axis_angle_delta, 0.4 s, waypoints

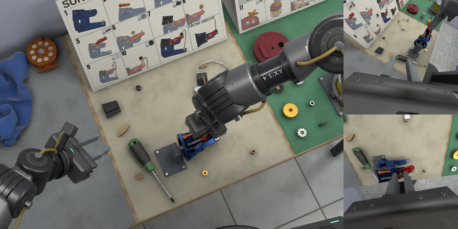R 459 -13 156, 1 0 -100, 12 -99 0, 16. L 504 248 213, 24 -66 -71, -94 -34 0, 30. Base. Camera 152 192 1372, 29 -10 -95, -36 -93 -1

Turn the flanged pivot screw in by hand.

right position: 0.0 0.0 0.0; rotation: 0.00 0.00 1.00 56.7
left position: 0.0 0.0 0.0
base: 0.0 0.0 0.0
